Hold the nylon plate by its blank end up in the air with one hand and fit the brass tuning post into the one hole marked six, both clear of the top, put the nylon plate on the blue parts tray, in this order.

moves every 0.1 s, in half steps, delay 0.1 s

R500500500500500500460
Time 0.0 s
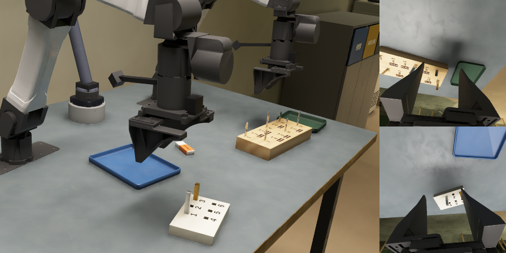C521 R490587441500600501548499588075 L560588570499600499547501588075

R500502500502496501460
R502502501502488504463
R503504500502476504500
R507504498500464506500
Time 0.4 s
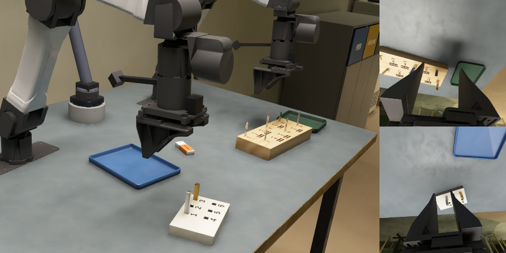C521 R490586441500600501546499589032 L560588570499600499547501588075

R512504495499448504500
R519506493499432504500
R525504492499418504500
R528504489499410504500
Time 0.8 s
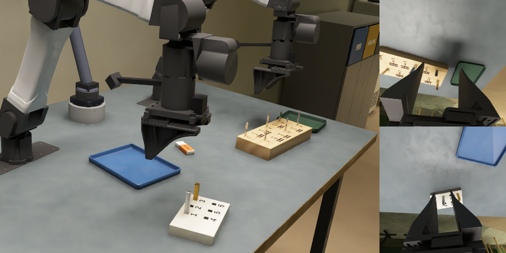C521 R492587441499600501527499596032 L560588570499600499547501588075

R530506489500404503500
R533508489500400503500
R542512488499398502500
R554514486497398497500
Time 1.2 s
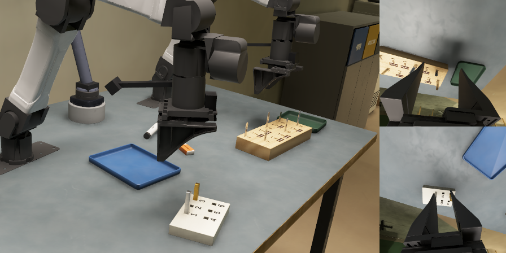C521 R496587440499600500489499599032 L560588570499600499547501588075

R563518488495398496500
R567520489495398496500
R570522492495398496500
R573524494495398496500
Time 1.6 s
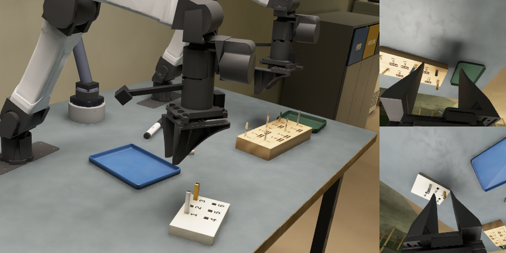C521 R502589440499600500451500587032 L560588570499600499547501588075

R572526499495398496500
R572526502497398497500
R571526503496404499500
R569524506496412499500
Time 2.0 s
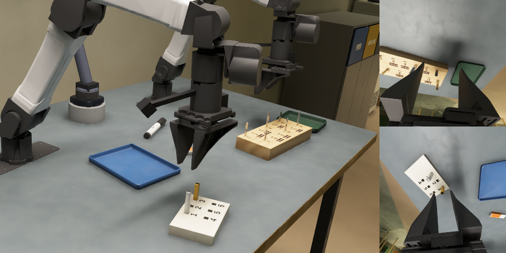C521 R509592440500600500421500561032 L560588570499600499547501588075

R560520507497426497500
R551516505495440496500
R540512503495456496500
hold
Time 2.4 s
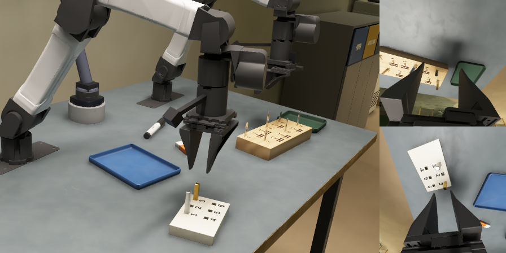C521 R514594442500600499407500537032 L560588570499600499547501588075

hold
hold
R513510500499492502500
R503526508503494505500
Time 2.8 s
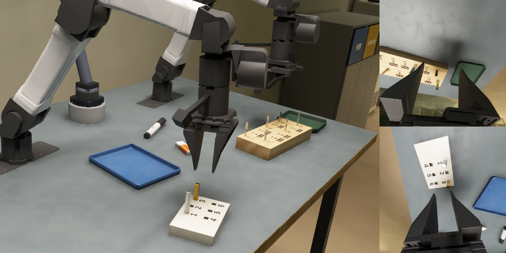C521 R515593441501600499405501531032 L560588570499600499547501588075

R494544513507494511500
R489562519508496515500
R485576521511496518500
R485588521511496518500
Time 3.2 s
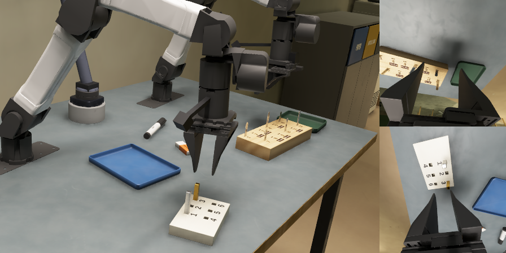C521 R514596442498600500405498530032 L560588570499600499547501588075

R489590519508496515500
R495584515
R501574511
R505562510
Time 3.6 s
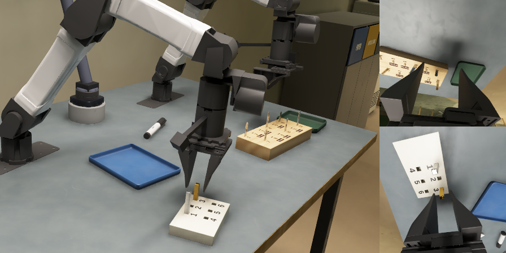C521 R512606444492600503405491530032 L560588570499600499547501588075

R506552508503496500500
R508542507
hold
hold
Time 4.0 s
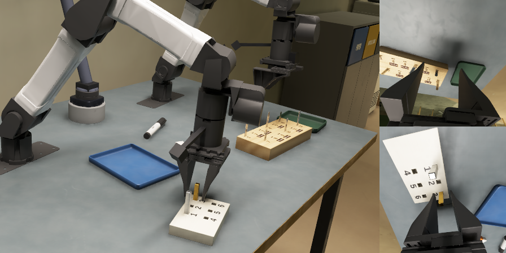C521 R512609444492600503405492530032 L560588570499600499547501588075

hold
R501524508503498503468
hold
hold
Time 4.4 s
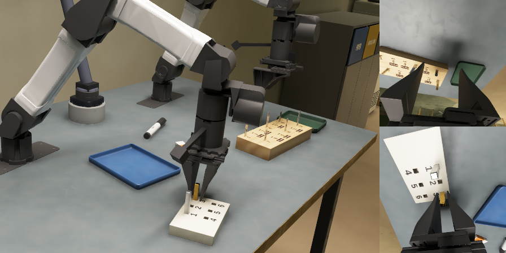C521 R513609444493600503405493529007 L560588570499600499547501588075

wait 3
R500520503497498503500
R503518500492500503500
R508512499486500504500
R513508498482500503500
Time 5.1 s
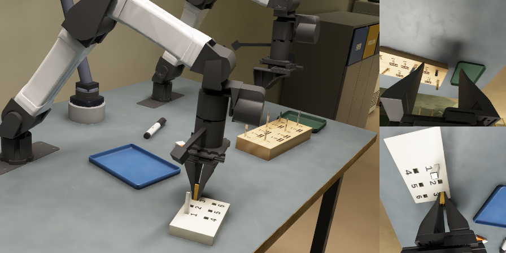C521 R513609443493600502405493530007 L560588570499600499547501588075

R515506497478500505500
R515502497475498505500
R508494497475498508500
R503482497477498509500
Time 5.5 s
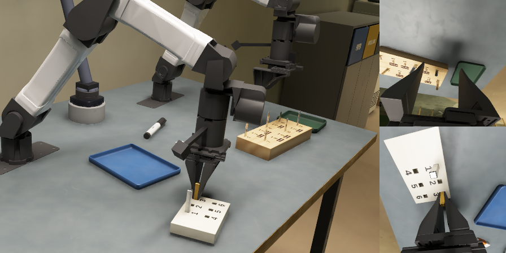C521 R513609444491600495405493530007 L560588570499600499547501588075

R500462494478500507500
R499444492480500504500
R500434487480500502500
R502434486482500500500
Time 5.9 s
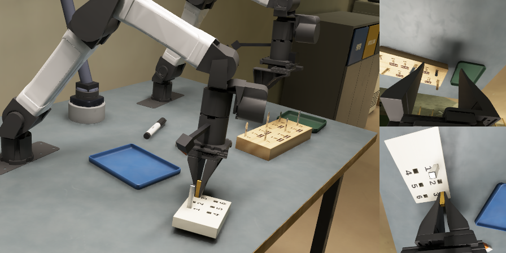C521 R513607445489599490405492530007 L560588570499600499547501588075

hold
R502454486
hold
hold
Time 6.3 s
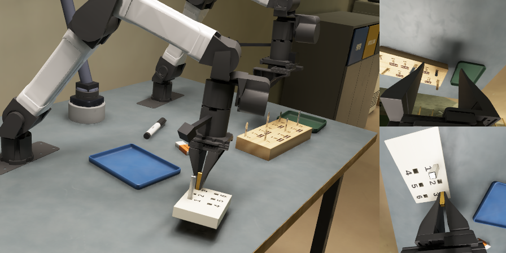C521 R513604444487598488405491530007 L560588570499600499547501588075

hold
hold
R506460500494504492500 L495494488494498498500
R503454508496512489500 L488488474490496494500
R497448516498522487500 L481480457482492490500
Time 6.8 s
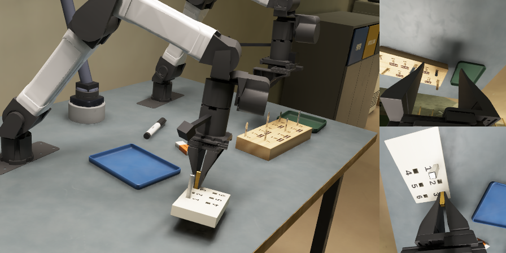C521 R512603444486598488405491531007 L560588570499600499547502588075

R493442523500534484500 L475470439475488486500
R487434531500548482500 L462454418467486483500
R482426537503562479500 L454444400457482479500
R478418544501574477500 L443436385449480480500
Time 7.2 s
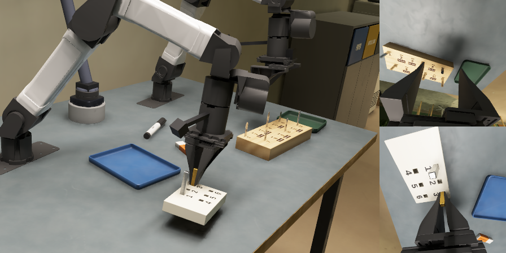C521 R510602447486599492411491544007 L556585563504599490545507589075

R473414553504584477500 L431434375442476482500
R471416562504592480500 L418434369435476487500
R467420569507598482500 L409434367431476491500
R459430575508600488500 L401438370426480497500
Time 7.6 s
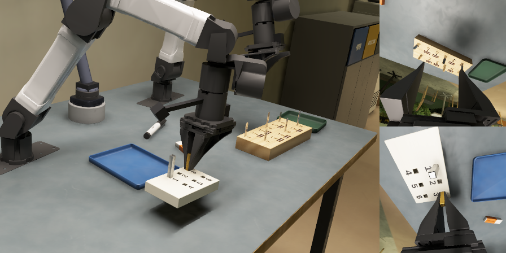C521 R507596453491600498430495571007 L546577549513594469540524589075

R454438579510602495500 L393442376424482503500
R454442582510604498500 L385446385421486509500
R458444583511604499500 L376450396420490513500
R471448583514604496500 L367456407421494519500
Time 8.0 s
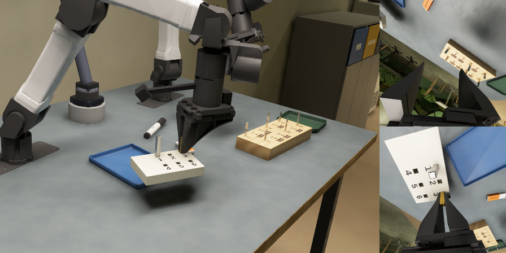C521 R503591462495600505463493593007 L531572536514582444535548580075

R484452584515604495500 L362460418420498523500
R490454586518604494500 L357464433421504530500
R494456587520604498500 L356468447423508534500
R498458588521604500500 L361470465428512535500
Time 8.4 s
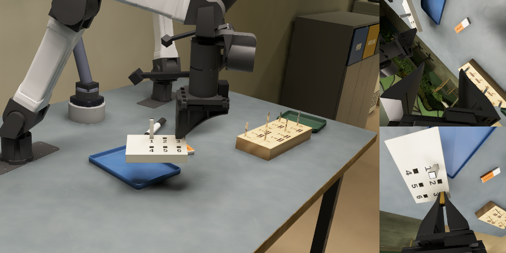C521 R502588470500599513503487599007 L511572529506564423529573562075

R500460589524604502500 L369470477433516535500
R501460588527602505500 L388468489443516530500
R504460588529602506500 L407468494451516526500
R508460586532600509500 L432468497462512520500
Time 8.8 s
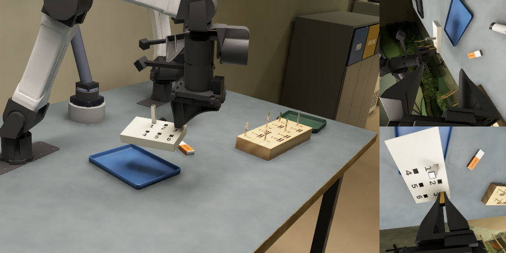C521 R501585479504598520542481589007 L495572528493545411521588542075

R512460584533600510500 L453472497471510515500
R515460581533596510500
R517462575534592513500 L481480497
R518462568532582512500 L486486498489504504500
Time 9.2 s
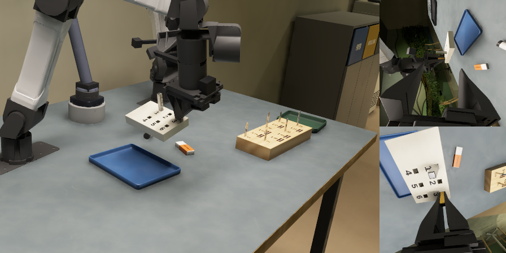C521 R502584487507596527573477564007 L491569528488535407517593533075

R519462561531572510500
R517464551526558507500
R513466543523544504500
R510468535518532500500
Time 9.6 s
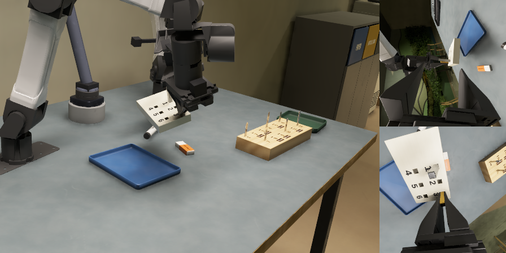C521 R503582492509594532589478540007 L490569528488533406517594531075

hold
hold
hold
hold
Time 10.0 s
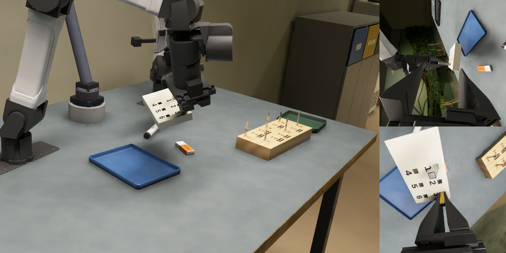C521 R504582493510594533592479532007 L490568528488533406517594531075

hold
hold
L500520494503498505500
L507538485508494507500
L515560473511492512500
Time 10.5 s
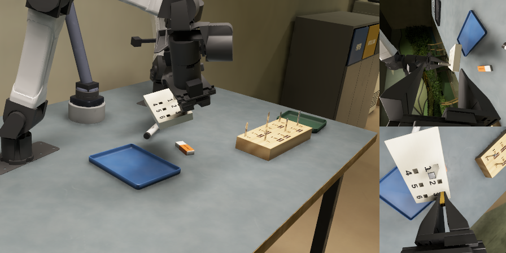C521 R504582493511594533593479531007 L490569527488533406517594531075

L520578464513490516500
L522584456513490516500
L522574450507488514500
L521542436498490509500
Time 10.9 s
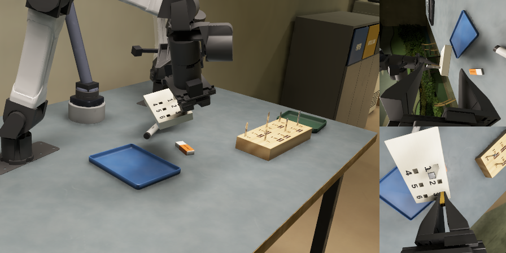C521 R504582493511594533593479531007 L492580523488540409509591539075

L520512422490492502500
L513498417
L508490417
L507480421483496496500
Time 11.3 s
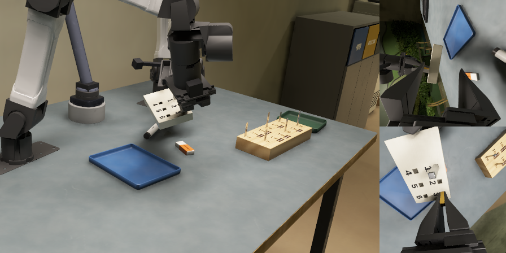C521 R504582493511594533593479531007 L493586515488542410506591542075

L508476436
hold
L506484468
hold
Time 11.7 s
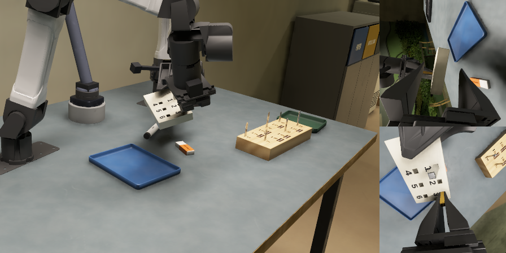C521 R504582493511594533593479531007 L493586510490539408506592538075

hold
L503482481494498498460
L503484484494498498460
L503484484496498499460
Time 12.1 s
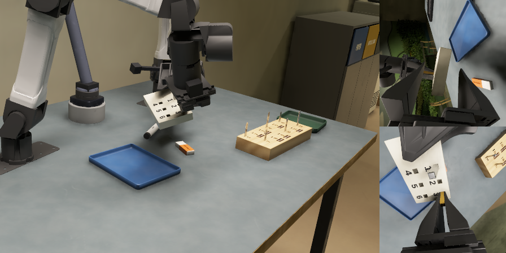C521 R504582493511594533593479531007 L494585509490538408507593537051

L502486486496498499460
L502486486496500499467
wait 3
R498480511504500493500 L502482486494500498500
R498486506498502490500 L503474484491500498500
R499490502495502490500 L503468481489500498500
